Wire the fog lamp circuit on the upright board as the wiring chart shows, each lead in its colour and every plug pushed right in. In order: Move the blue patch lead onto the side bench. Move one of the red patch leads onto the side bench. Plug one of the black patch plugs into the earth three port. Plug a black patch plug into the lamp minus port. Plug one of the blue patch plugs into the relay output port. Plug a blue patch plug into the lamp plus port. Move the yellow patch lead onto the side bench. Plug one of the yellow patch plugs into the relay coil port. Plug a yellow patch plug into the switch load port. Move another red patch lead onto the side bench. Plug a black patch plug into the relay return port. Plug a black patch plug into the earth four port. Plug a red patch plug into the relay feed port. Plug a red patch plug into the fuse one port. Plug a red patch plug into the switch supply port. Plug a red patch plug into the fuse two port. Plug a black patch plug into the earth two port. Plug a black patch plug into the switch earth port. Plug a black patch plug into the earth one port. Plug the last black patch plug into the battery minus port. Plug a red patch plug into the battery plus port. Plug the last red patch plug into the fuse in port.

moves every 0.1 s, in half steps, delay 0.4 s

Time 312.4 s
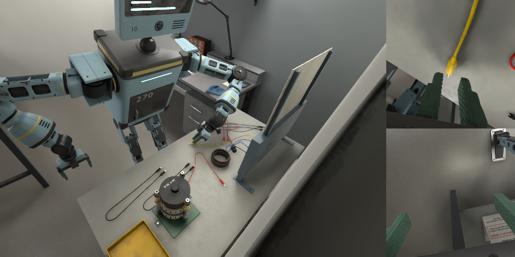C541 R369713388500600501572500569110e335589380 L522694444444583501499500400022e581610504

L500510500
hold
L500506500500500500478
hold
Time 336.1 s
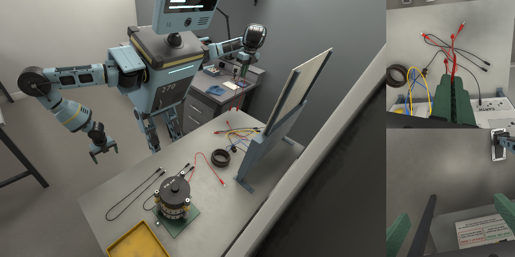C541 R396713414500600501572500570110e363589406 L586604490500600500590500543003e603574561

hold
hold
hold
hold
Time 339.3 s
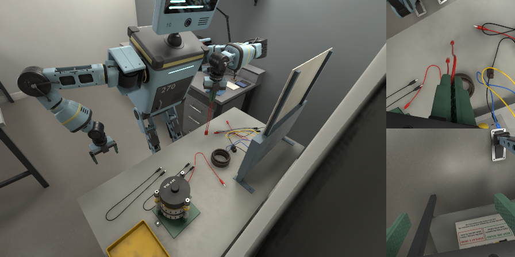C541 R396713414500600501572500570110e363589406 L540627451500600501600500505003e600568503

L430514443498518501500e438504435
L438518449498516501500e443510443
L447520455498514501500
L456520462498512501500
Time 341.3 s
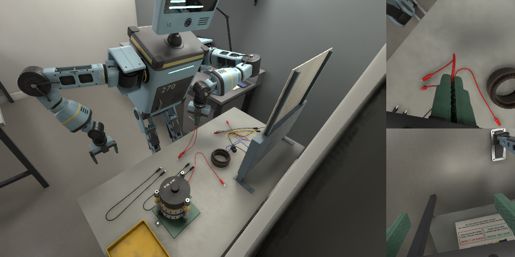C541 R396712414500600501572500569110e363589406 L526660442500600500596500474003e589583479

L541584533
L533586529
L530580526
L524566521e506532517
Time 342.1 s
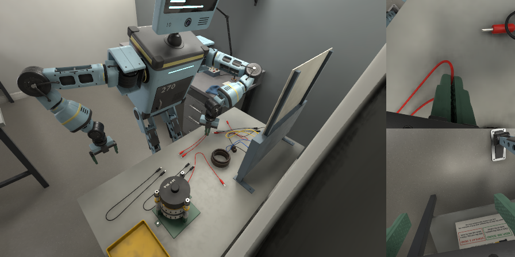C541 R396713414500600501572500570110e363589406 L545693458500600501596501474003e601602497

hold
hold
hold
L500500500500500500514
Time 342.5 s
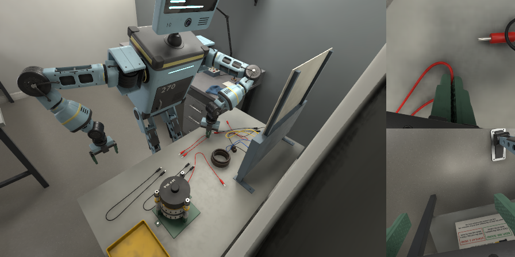C541 R396713414500600501572500570110e363589406 L547698459500600501596500474003e601605498

hold
hold
hold
L503494501498498501500
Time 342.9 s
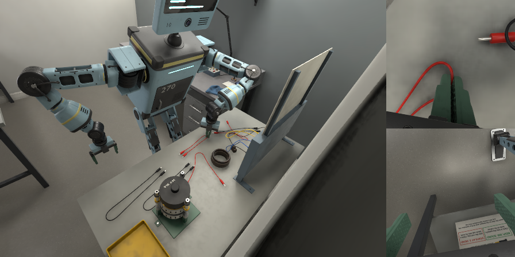C541 R396713414500600501572500570110e363589406 L547698459500600501596500474003e601605498

L516462505496490499500
L535432511494478500505
L558436521490464501500
L574458530486452503500e533470611
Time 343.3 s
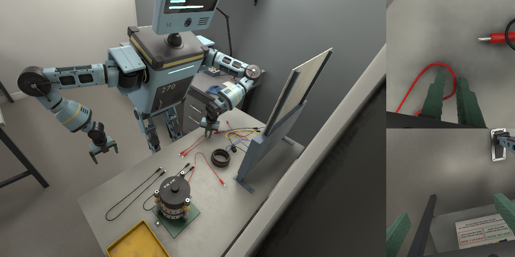C541 R396713414500600501572500570110e363589406 L547698459500600500597500474017e601605498

L582472531484448501500
L584476531485448499500
L582476529486448496500
L582476529485448494500
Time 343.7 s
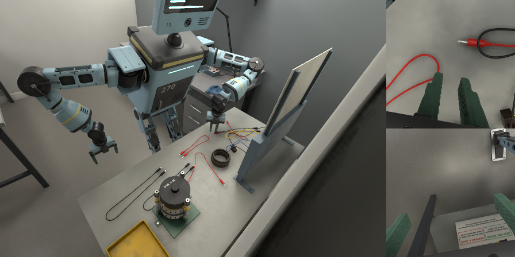C541 R396713414500600501572500570110e363589406 L556686463500600494600500494022e606598510

L582478531485448494500e492490589
L582478531487448492500e489492580
L582478531489448491500e486498570
L582480531488448489500
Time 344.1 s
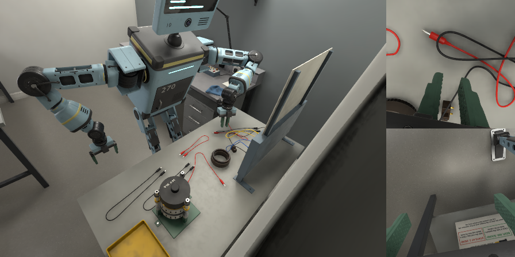C541 R396713414500600501572500570110e363589406 L574681469506598483594500533022e610595535

L584490529490448489500
L582500531492448488500
L582504529491448486500
L582506531493448485500
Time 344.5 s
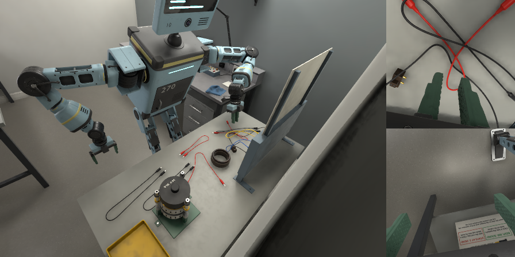C541 R396713414500600501572500570110e363589406 L592676476520596478574500567022e608594553

L582506529495448485500e500502500
L582508529497448484500e504500492
L584508529499448484500e507500483
L580514530499450485500
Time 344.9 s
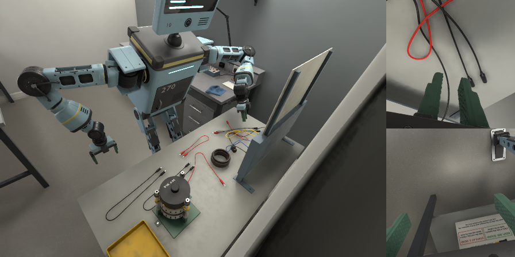C541 R396713414500600501572500570110e363589406 L610676483537591483542500591022e605596562

L565538524500458487500
L546566518501470491500
L526572508501484496500
L507562502
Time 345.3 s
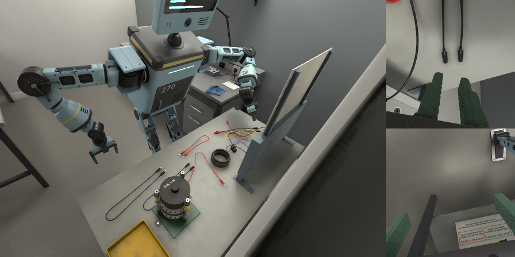C541 R396713414500600501572500570110e363589406 L628678489551586498504500600022e605597560

L498536501
L498512501
hold
hold
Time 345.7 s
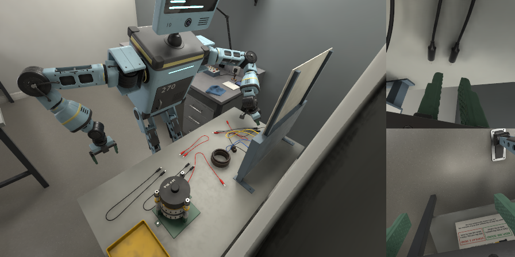C541 R396713414500600501572500570110e363589406 L637691492555583509485500599022e607602553

L497508497
L494516496500498500500e503502484
L495524497
L499526498
L500526500
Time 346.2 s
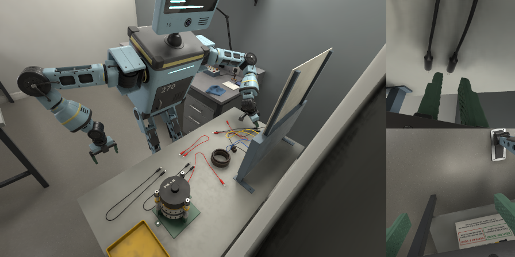C541 R396713414500600501572500570110e363589406 L636694492555583509485500599022e607604552

L500518500
hold
L500504500
L500504500500500500478
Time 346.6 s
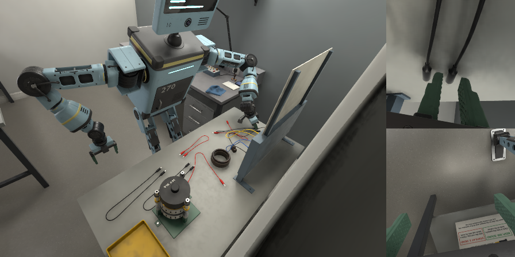C541 R396713414500600501572500570110e363589406 L636698492555583509484500599022e608606549

hold
hold
hold
hold
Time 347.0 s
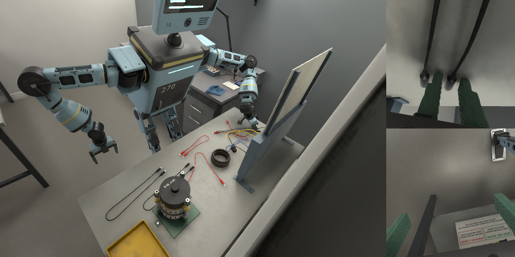C541 R396713414500600501572500570110e363589406 L636700492556583509484500599022e608607548

hold
hold
L501470497
L501436497
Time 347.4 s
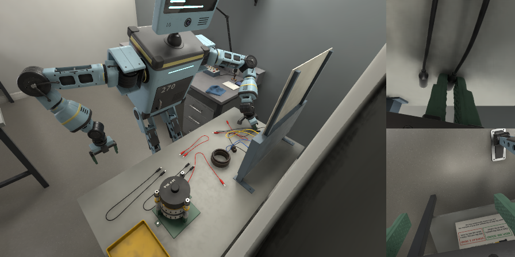C541 R396713414500600501572500570110e363589406 L636700492556582510484499599011e608607548

L500412500e498458537
L499408503501504502500e495458535
L500414500500514500500e491464543
L500430500500524500500e487474549
L501450502500530500500e484484548
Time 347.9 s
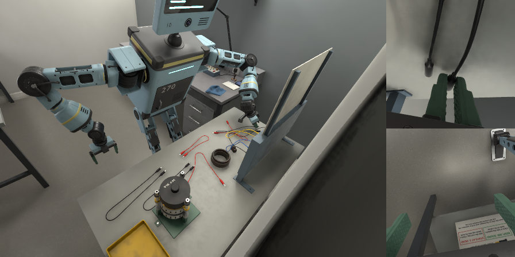C541 R396713414500600501572500570110e363589406 L636694492556583509484500599011e607604551

L500464500500532500500
L500474500500532500500
L502478499500528500500
L502488499500516500500
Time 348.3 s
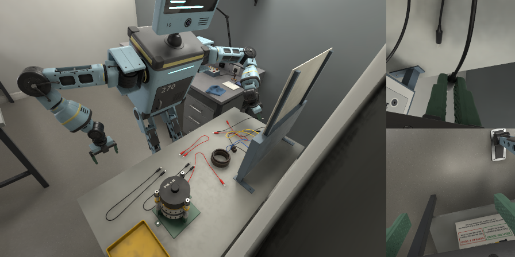C541 R396713414500600501572500570110e363589406 L635676492556583503494500600011e605597560

hold
hold
hold
L498500501
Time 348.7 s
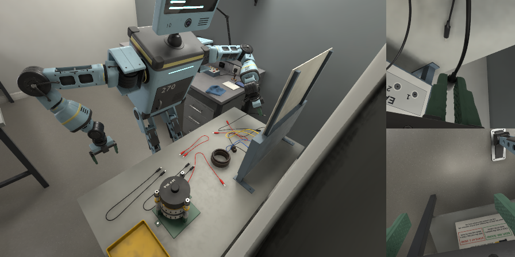C541 R396713414500600501572500570110e363589406 L636669492555583491517500599011e602595569

B500501500
B500505500
B500512500
B500519500
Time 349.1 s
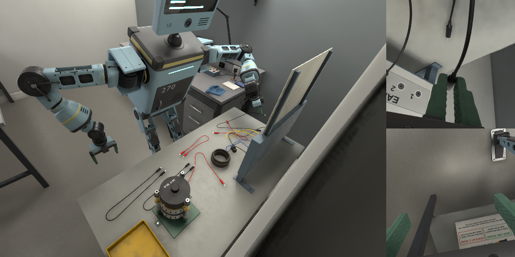C541 R396713414500600501572500570110e363589406 L636669492554583489519500598011e602595570

B500525500
B500530500
B500532501
B500532501
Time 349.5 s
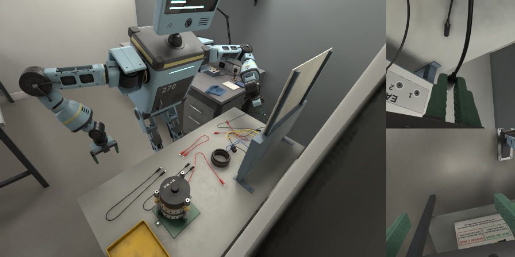C541 R398713416500600501572500570110e364589408 L637668493555583490519500598011e603595571

B500531500
B500528500
B499522500
B499515500
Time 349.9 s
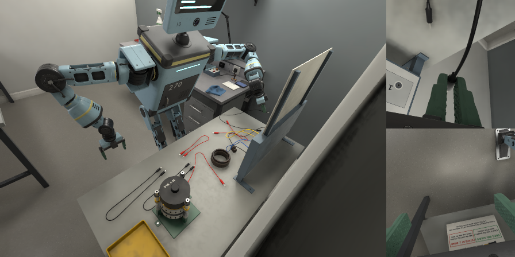C541 R407713424500600501572500570110e373589416 L646669502554583490519500598011e612595580

B500508500
hold
hold
hold
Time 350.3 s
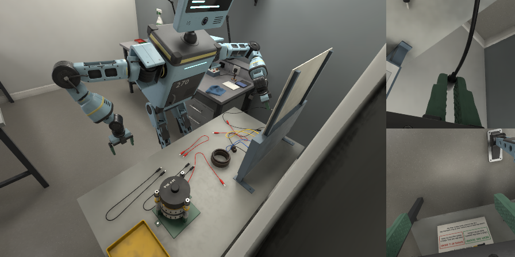C541 R416712433499600500572500570110e382589424 L655669511554583489519500598011e620595589

hold
hold
hold
hold
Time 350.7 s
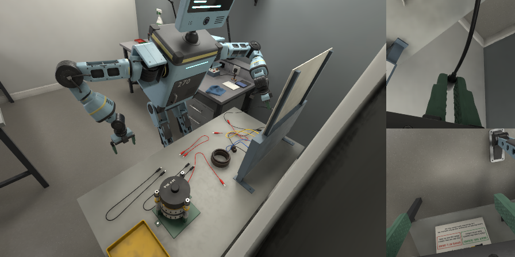C541 R417713434500600501572500570110e383589426 L656669512554583490519500598011e622595590

hold
L482502470500508500500
L460504438500516500500
L449506418500522500500
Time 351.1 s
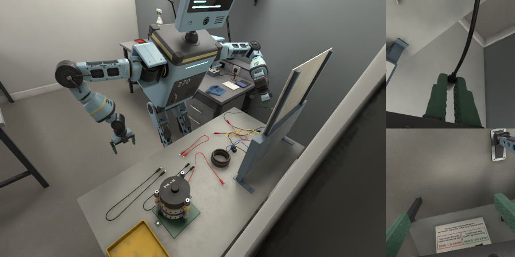C541 R417713434500600501572500570110e383589426 L656669512554583490519500598011e622595590

L448506414500524500500e524496428
L445506413500524500500
L445506413500524500500
L443506414500524500500
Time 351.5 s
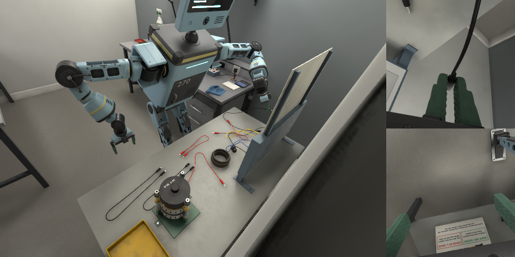C541 R417712435500600501572500570110e383589426 L652669506554583486525500597011e624595585

L445506413500524500500e510502418
L445506413498524501500e506498418
L445506413498524501500
L445506413500526500500
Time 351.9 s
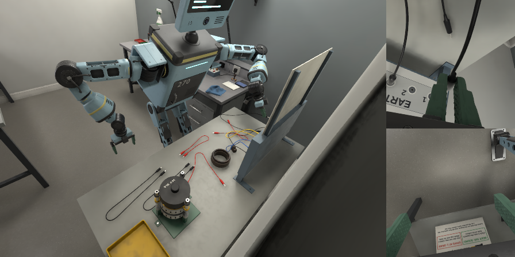C541 R417713434500600501572500570110e383589426 L640670487551583477542500591011e629595569

L448508414500524500500e492506420
L459508415498522501500e489504424
L472508419498518501500
L495508436500512500500
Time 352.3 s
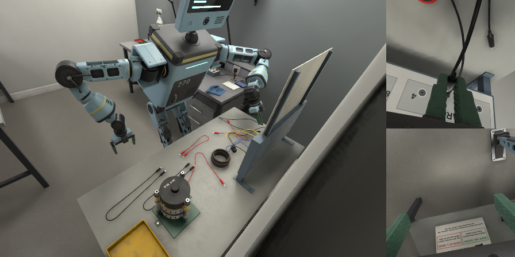C541 R417713434500600501572500570110e383589426 L628672468546583468557500582011e630596552

L516500454
L516500478
hold
hold
